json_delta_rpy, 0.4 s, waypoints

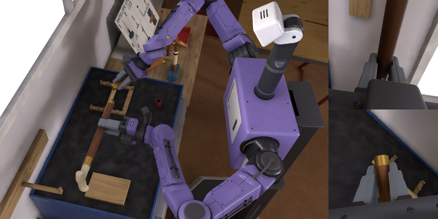R 558 -150 204, 65 20 -74, 60 -73 33, 23. L 593 71 233, 98 -19 -1, 1 0 100, 23. Base. Camera 428 750 1237, -4 -60 -80, -100 -1 6

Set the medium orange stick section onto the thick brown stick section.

{"right": {"position": {"x": 2.2, "y": 53.1, "z": 32.6}, "rotation": {"roll": -3.3, "pitch": -2.9, "yaw": 35.6}, "grip": 0.13}, "left": {"position": {"x": -0.8, "y": 0.0, "z": -0.2}, "rotation": {"roll": 0.4, "pitch": -0.2, "yaw": 0.0}, "grip": 0.00}, "base": {"forward": -0.1, "left": 0.0, "turn_left": 0.0}}
